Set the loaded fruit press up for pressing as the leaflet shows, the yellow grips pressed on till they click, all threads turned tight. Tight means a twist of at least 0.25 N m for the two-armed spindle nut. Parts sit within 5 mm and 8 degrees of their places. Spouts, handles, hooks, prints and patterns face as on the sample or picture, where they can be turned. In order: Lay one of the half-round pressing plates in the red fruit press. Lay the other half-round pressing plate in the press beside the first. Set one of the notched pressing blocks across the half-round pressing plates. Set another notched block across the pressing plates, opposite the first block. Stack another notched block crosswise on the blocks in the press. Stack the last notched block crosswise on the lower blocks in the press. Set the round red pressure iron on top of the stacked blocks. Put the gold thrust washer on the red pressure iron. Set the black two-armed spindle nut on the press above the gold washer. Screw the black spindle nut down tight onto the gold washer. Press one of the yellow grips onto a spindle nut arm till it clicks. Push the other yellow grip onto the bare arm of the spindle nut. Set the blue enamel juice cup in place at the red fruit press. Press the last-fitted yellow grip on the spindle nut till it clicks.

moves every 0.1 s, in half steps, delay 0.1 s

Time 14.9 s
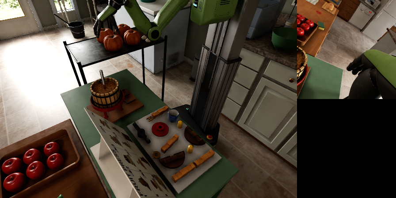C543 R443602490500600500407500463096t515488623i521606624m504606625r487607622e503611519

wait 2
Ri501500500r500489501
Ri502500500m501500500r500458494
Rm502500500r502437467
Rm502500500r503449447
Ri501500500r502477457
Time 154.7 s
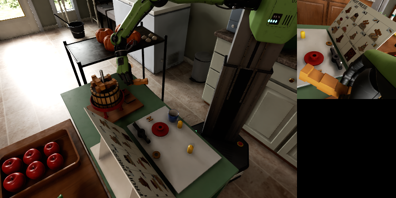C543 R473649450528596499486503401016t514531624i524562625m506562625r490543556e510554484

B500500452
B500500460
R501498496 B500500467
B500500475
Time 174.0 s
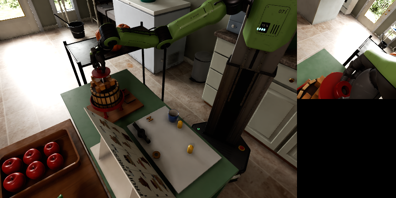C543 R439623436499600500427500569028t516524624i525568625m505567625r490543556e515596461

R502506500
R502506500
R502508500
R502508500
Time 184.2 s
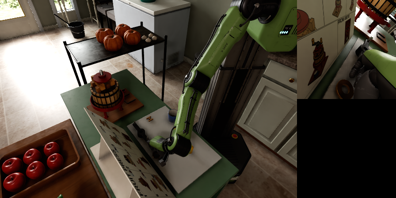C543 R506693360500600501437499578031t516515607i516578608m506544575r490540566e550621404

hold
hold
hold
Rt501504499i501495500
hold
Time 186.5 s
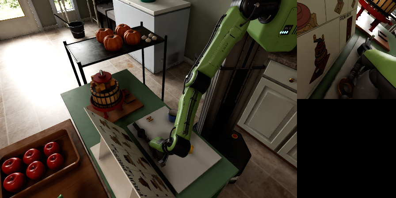C543 R506694360500600500437500578019t517523606i517570607m507544565r490542557e550621404

R501444499504496504500
R501426493504490504500t500509497i502490496m500501499r500501499
R503420481503482500500
R504422469501472496500
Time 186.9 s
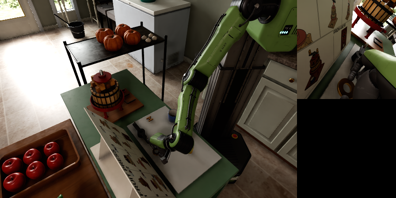C543 R506684359498600503435497576019t517523607i517570608m507544563r490543556e548621407

R505434459500466494500
R505444456498464493500
R505450453498464493500
R506452452498464493500
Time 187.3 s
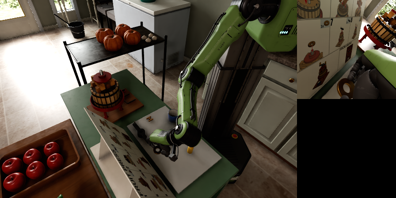C543 R507670351501600502419499559020t517523607i517570608m507545563r490543555e544619408

R507452450497464495500
R509450449497464495500
R509450449498464496500
R508448446497464497500
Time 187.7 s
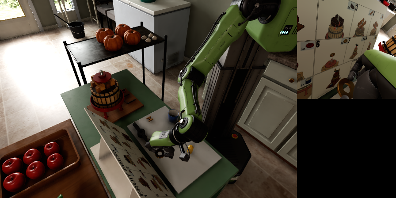C543 R509660341505600502407504536020t517523607i517570608m507545563r490543555e543616405

R508448446497464497500
R508446443496462499500
R510446441496462499500
R511444440496464499500
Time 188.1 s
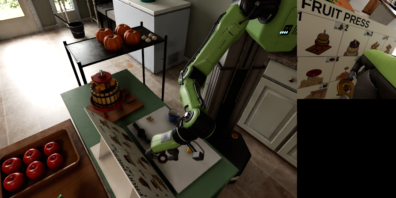C543 R510649330506600501401506510020t517523607i517570608m507545563r490543555e543613400

R512444438497464500500
R512446438497464500500
R512446438499464501500
R514446440499464501500
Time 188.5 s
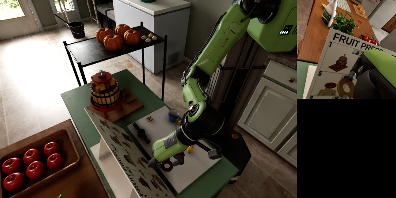C543 R512637318506600501402506484020t517523607i517570608m507545563r490543555e544609392

R515446441497462503500
R515446441496464504500
R514448445497466506500
R513454453497470506500
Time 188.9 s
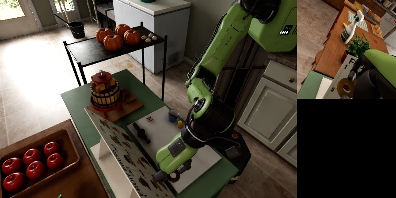C543 R515626305504600501409504458020t517523607i517570608m507545563r490543555e547604384

R511464464497476506500
R507476477499484504500
R504488490
hold
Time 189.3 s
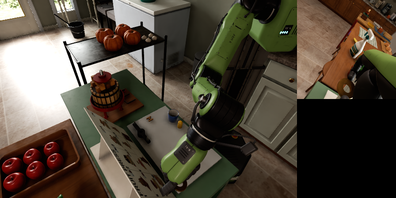C543 R517619297500600501418500443020t517523607i517570608m507545563r490543555e549600378

hold
hold
B500500494
B500500484
R500500500 B500500472
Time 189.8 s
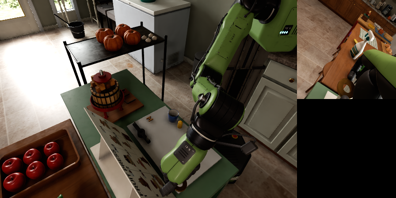C543 R516618298500600501418500443020t517523607i517570608m507545563r490543555e549600379

R497500503 B500500461
B500500450
B500500441
R499500502 B500500434
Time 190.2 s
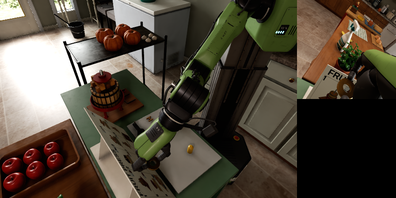C543 R497618314500600501412500453020t517523607i517570608m507545563r490543555e542600388

B500500427
R499498502 B500500423
B500500419
B500500418
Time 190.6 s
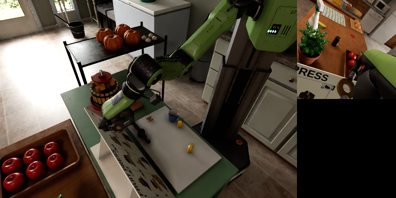C543 R470618346500600501404500473020t517523607i517570608m507545563r490543555e530600409

B500500417
B500500419
B500500423
B500500429
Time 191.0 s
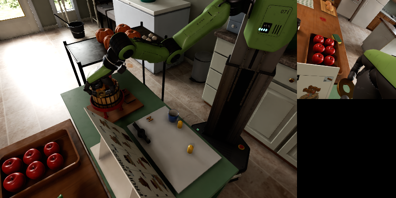C543 R449618388500600501400500497020t517523607i517570608m507545563r490543555e522600435

B500500435
B500500443
B500500453
R502500498 B500500464
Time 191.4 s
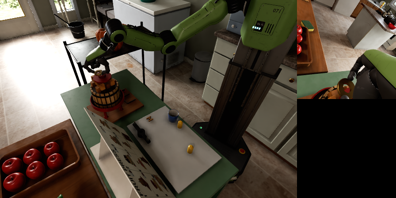C543 R440618423500600501401500515020t517523607i517570608m507545563r490543555e520600457

B500500475
B500500486
R502500496
hold
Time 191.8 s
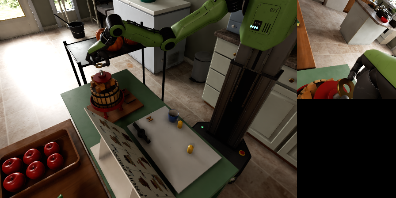C543 R439618435500600500402500521020t517523607i517570608m507545563r490543555e521600466

hold
hold
R500498502
hold
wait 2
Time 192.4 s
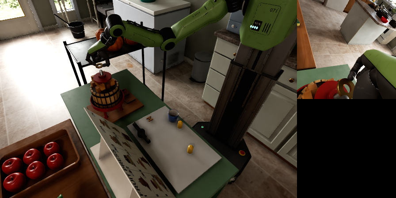C543 R439618435500600500402500521020t517523607i517570608m507545563r490543555e521600466

R500504504500504500500
R499510508498506500500
R499518508498506500500
R501522506498506500500
R500520504
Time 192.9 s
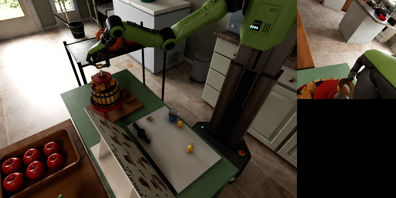C543 R439620436500600499403500524020t517523607i517570608m507545563r490543555e521600466

R500514502
R500508500
hold
hold
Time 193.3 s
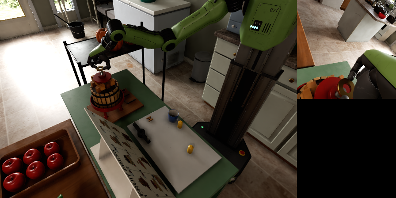C543 R439624436500600499403500525020t517523607i517570608m507545563r490543555e522602467

hold
R502502500
R502504500
R500508500
R500510500
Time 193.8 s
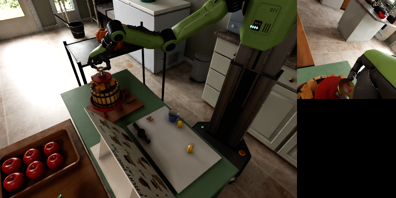C543 R439624436500600499403500525020t517523607i517570608m507545563r490543555e522602467

R500512500
R502510500
R502510500
R500510500500498500500
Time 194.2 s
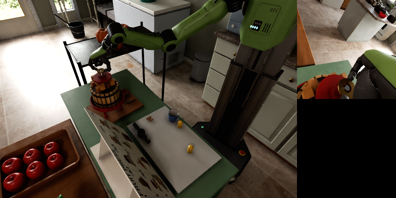C543 R439627436500600499403500525020t517523607i517570608m507545563r490543555e522603468

R500510500
R500510500
R500510500
R502512500
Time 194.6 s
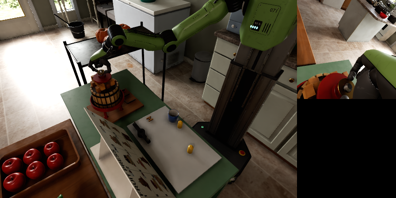C543 R439629436500600499403500525020t517523607i517570608m507545563r490543555e523604468

R502510500
R500510500
hold
hold
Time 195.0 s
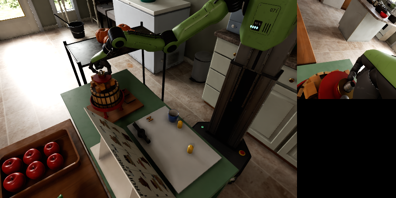C543 R439631436500600499403500525020t517523607i517570608m507545563r490543555e524604468

hold
Rt501505499i501495499
Rt500500499i500499500
R502500500t500498500i500501500
Rt499497500i499503500
R500502500t499496500i500504499
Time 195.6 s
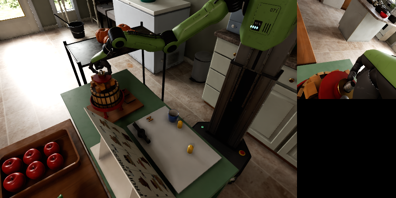C543 R439631436500600499403500525021t517521607i517571608m507545563r490543555e524604468

Rt499494501i499508500m500499503r500499503
Ri499506500m500499507r500499505
Rt500498500m500498507r500499505
Rm500500506r500499505
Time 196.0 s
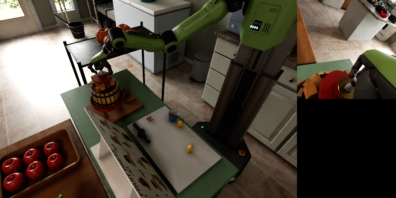C543 R439632436500600499403500525030t516515608i516578608m507544567r490542559e524604468

Rm500500502r500499505
Rm499500503r500499505
Rm499500504r500499503
R500494500
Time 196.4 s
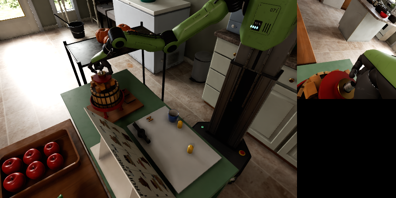C543 R439631436500600499403500525030t516516607i516578607m506543571r490541565e524604468

R500484500m500501505
R500470498
R500458500m500501500
R502456500m500500499
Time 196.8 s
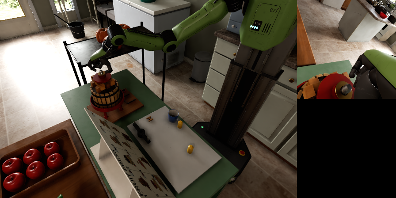C543 R439627436500600499403500525030t516516607i516578607m506544576r490540566e523603468

R502460500500500500500m500500498
R500474500
hold
hold
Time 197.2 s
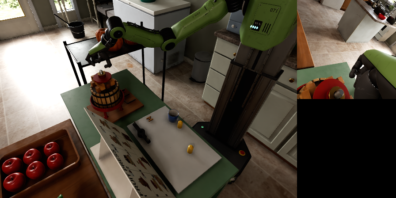C543 R439620436500600499403500525030t516516607i516578607m506544574r490540566e521601467

hold
Rt500500501i500501502m500500501
Rt501496508i500507510m500500512
Rt501487515i502517516m499510532
Rt501478515i504523514m499539547
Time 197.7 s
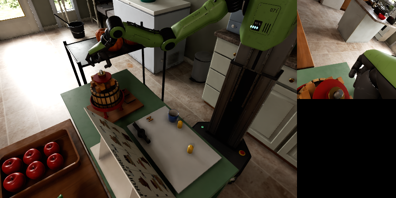C543 R439620436500600499403500525035t517513612i516583615m506543582r490540566e521600467

Rt499477508i507518506m501559537
Rt500485501m501547517
Rt498493499i504502500m501529502
hold
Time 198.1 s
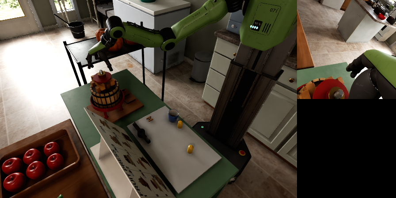C543 R439620436500600499403500525096t517489623i522603625m506599625r490540566e521600467

hold
hold
R503500492500496502500t500508501i500489501m500490500
R504502480500490504500t500512501i500485501m500488500
R509508463499484508500t500515501i500486500m500488500
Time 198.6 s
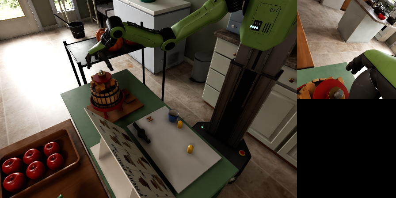C543 R439620436500600499403500524096t515489623i524603625m506604625r490540566e521601467

R513514449499478510500t500513500i500489500m500488500
R524522433499472510500t500513500i500489500m500488500
R535528424501468510500t500506500i500494500m500489500
R549538421501466508500t500505500i500496500m500495500
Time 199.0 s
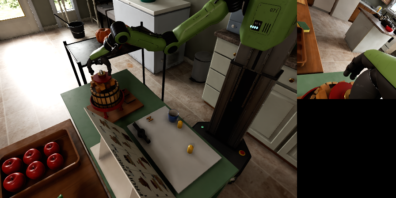C543 R441623426494600498401494509064t515507624i524585625m506587625r490540566e525605464

R557546424502466504500m501500500
R562556432504470500500t500508500i500496500m500498500r500500499
R565562440504472496500t500501500i500499500m500499500r500500501
R567568448503474494500t500507500i500496500m500495500r500500499
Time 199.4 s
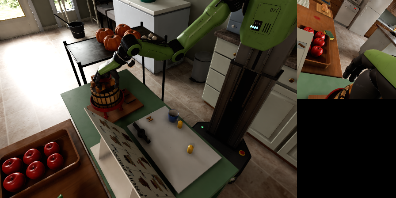C543 R452632411491600498402491485054t515513624i524580625m506582625r490540566e533614461

R568568452505474493500t500498500i500501500m500499500r500500501
R568572455505476493500
R566572458503476494500
R567574460504476496500m500501500
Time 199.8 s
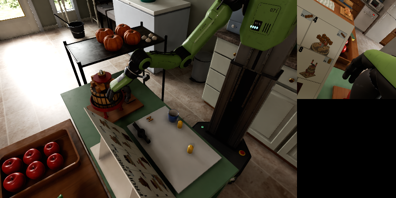C543 R466647401495600500406496467050t515515624i524579625m506580625r490540566e543622457

R567574460502476496500
R565574462502478496500
R559568464500480498500
R548554471500484498500
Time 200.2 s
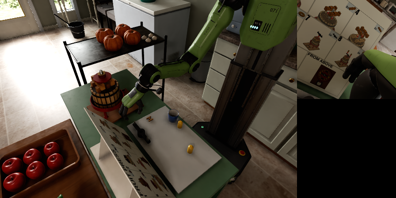C543 R480662393498600502413500451052t515513624i524580625m506581625r490540566e553628455

R536538479500488500500
R519520488
R508508495500498500500
hold
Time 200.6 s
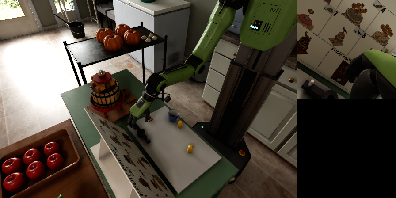C543 R487671389499600501418500443052t515513624i524580625m506581625r490540566e559631454

hold
R500514498
R500530498498500500500
R500550500
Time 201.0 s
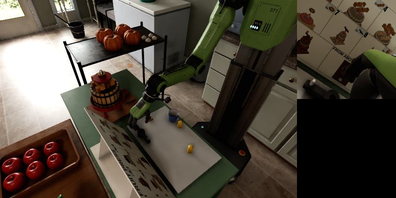C543 R487673389499600501418500443052t515513624i524580625m506581625r490540566e559631454

R500560500
R500554500
R500542500500500500500
R500528500
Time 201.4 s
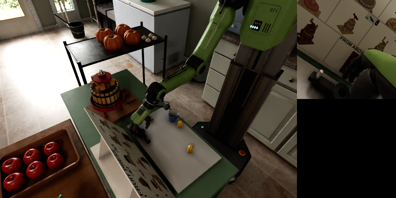C543 R487684389499600500418500443052t515513624i524580625m506581625r490540566e560631454

R500520500500500500500
hold
hold
hold
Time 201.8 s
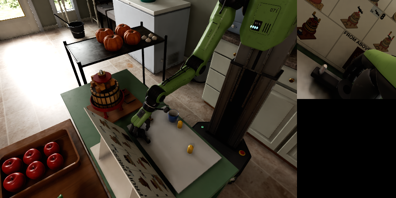C543 R487687388500600500418500443052t515513624i524580625m506581625r490540566e560631453

R500500500
Rt500504500i500496500m500496500
Rt500505500i500495500m500495500
Rt500505500i500495500m500495500
Rt500504500i500495500m500495500
Rt500504500i500495500m500495500
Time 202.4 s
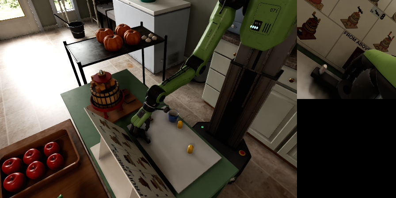C543 R487687389500600500418500443044t515517624i524576625m506576625r490540566e560631453

Rt500504500i500495500m500495500
Rt500504500i500495500m500495500
Rt500499500i500498500m500495500
Rt501514497i499494499m500494498r500500498
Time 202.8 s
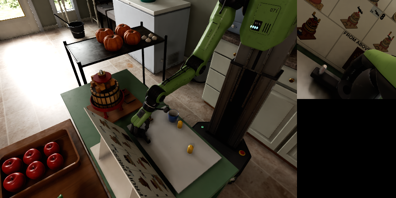C543 R487687388500600500418500443035t515520625i524570626m506570626r490540566e560631453

Rt502531491i498487496m500488495r500500497
Rt504543483i498481494m499482492
Rt504540484r500500497
Rt504538485i498480494m499481492r500500497
Rt502530490i498484495m500485494
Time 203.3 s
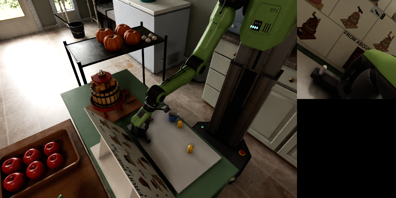C543 R487687389500600500418500443031t516523624i524569625m506569625r490540563e560631453

Rt502529491i498485496m500485495r500500497
R500498500
R502486500r500501497
R502470500
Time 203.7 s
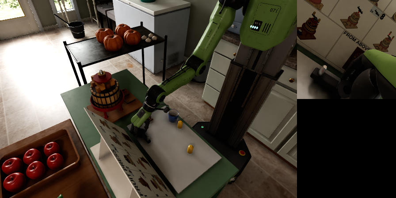C543 R487687389500600500418500443031t515523624i524569625m506570625r490540559e560631453

R500446498t503532489i498484495m500484493r500501498
R500426502500502502500t503536487i498482495m500482493r500501498
R498412516495504509500t504539484i497480494m499480492
R495410537490504519500t504541483i497479493m499479491r500501499
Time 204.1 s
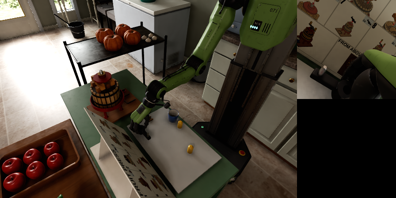C543 R487678389499600500418500443031t515523624i524569625m507569625r490542557e560631454

R489420559486506525500
R483432574485506530500
R475440581485506532500
R472444585485504534500
